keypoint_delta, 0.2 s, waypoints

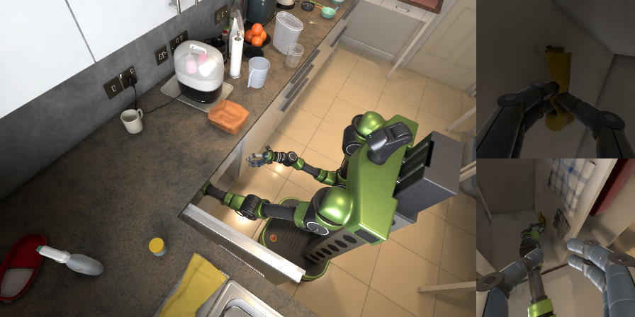R 174 1194 748, -90 43 -3, 43 90 2, 28, tips 0 -23 145, 12 22 146, -12 22 147. L -319 1320 661, -63 75 21, -71 -67 24, 0, tips 0 10 144, 12 -4 146, -12 -3 147. Base. Camera 1903, 7 84 54, 100 -9 0

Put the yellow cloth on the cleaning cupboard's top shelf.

R500500500498496500502504500t500500500i500500500 L507504496505506499506505499t500474485i500522487m500523487 B500500500
